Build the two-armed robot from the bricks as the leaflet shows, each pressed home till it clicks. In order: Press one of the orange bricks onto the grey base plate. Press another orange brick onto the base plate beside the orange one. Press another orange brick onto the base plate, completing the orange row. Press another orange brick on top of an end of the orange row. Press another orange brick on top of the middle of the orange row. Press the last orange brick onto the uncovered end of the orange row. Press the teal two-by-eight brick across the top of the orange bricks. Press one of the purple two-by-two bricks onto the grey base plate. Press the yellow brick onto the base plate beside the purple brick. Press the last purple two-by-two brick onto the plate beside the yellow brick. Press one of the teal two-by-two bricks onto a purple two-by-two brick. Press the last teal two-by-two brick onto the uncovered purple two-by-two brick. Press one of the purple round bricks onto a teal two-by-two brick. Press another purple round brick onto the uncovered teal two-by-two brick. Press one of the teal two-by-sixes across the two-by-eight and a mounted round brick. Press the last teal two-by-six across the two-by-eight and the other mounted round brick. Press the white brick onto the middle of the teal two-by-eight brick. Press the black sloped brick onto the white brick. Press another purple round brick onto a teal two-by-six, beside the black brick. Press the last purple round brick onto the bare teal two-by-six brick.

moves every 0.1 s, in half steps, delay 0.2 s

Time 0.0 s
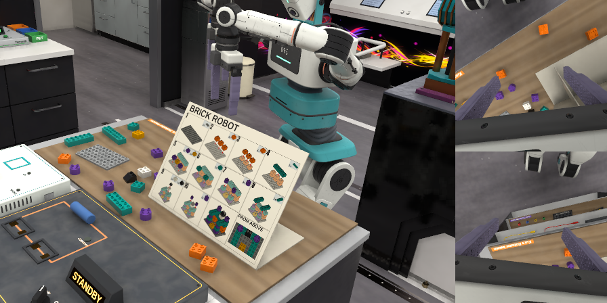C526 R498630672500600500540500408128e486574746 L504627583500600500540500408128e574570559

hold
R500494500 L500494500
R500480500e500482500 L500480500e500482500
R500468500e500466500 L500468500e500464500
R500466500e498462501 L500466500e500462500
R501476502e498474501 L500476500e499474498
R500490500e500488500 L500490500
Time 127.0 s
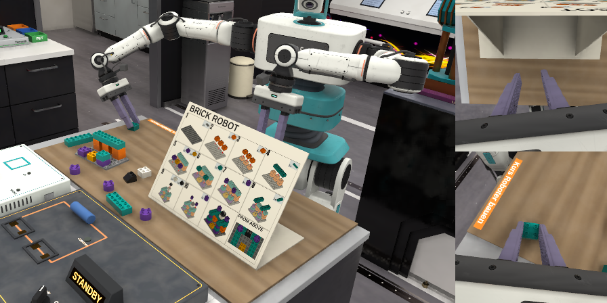C526 R422680659551582474454500411030e451594703 L534643540488598483419500559040e614578528

R478434446500540500500
R468450428499554498500
R464472420499560498500
R460482417500564500500
R459482420498564501500
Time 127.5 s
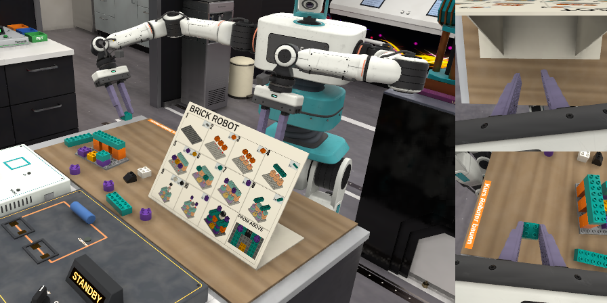C526 R417666647540582459428500431030e455594709 L534643540488598483419500559040e614578528

R459482420498564501500
R457482421498566501500e507506505
R458482423500566500500
R457482425500564500500
R458484427500564500500
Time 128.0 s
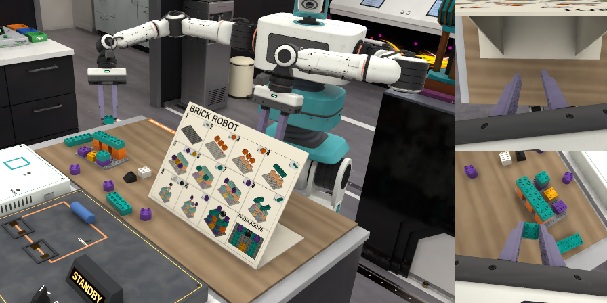C526 R405661624508582444401500486030e456594711 L534643540488598483419500559040e614578528

R458486427500564500500
R458496427498566501500
R461514432498562501500
R471540450498546501500
R481562474500528500500
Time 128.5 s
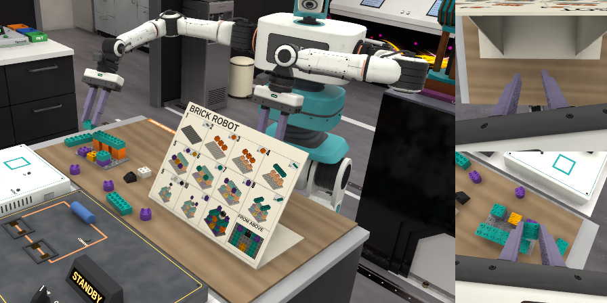C526 R394658604474582449411500545030e451592703 L534643540488598483419500559040e614578528

R491562491500514500500
R497546499
R501524502
hold
hold
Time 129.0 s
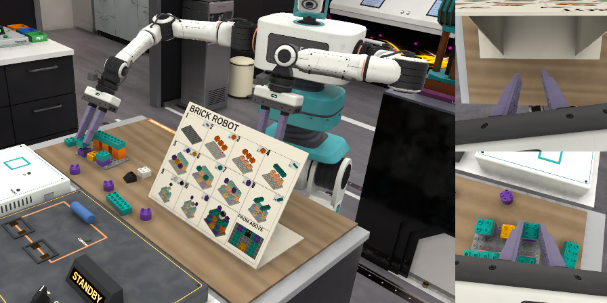C526 R390671598465582454421500561030e447593693 L534643540488598483419500559040e614578528

hold
R499506503
R501510502500502500500
R501512502
R500510500
hold
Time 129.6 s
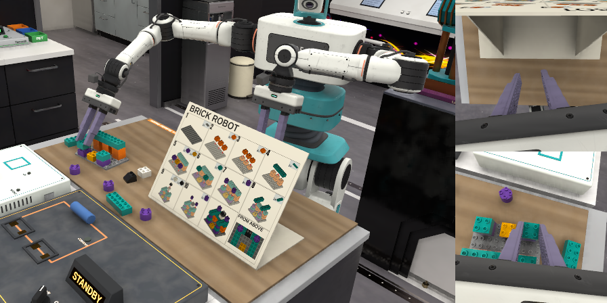C526 R391673598465582455421500561030e447593692 L534643540488598483419500559040e614578528

R500504500
hold
hold
R499512498502500499500
R499518498
R498524496503500496500
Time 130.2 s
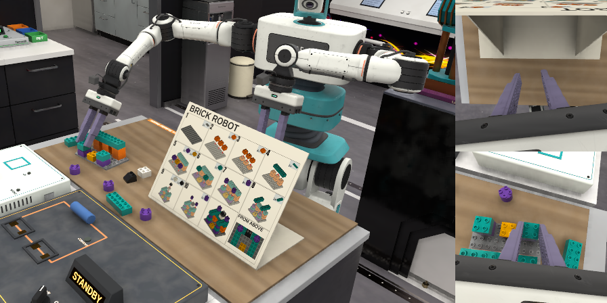C526 R391674598465582455421500561030e446593692 L534643540487598483419500559040e614578528

R496526497
hold
R496528497
hold
hold
R499514498502500499500
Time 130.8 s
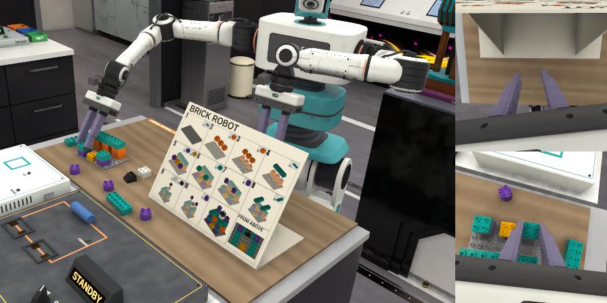C526 R391674598465582455421500561030e446594691 L535643540487598483419500559040e614578528

R500504500500500500510
R500502500
hold
hold
hold
hold
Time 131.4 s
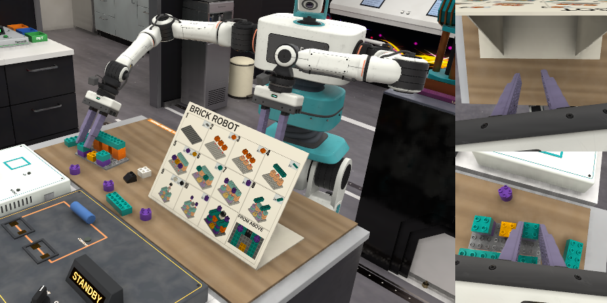C526 R391674598465582455421500561033e446594692 L534643540488598483419500559040e614578528

R500496500
R500478500
R503458494502498499500
R520454469504492495500e494486480 Le500502500
R538464441510484493510
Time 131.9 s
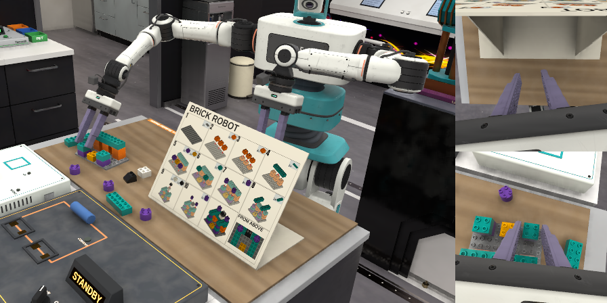C526 R391673598465582455421500561040e446593692 L534643540488598483419500559040e614578528

R549486422516480491500
R556510413518478491500
R556520411518476491500
R555518412518476491500
R556516413519476492500
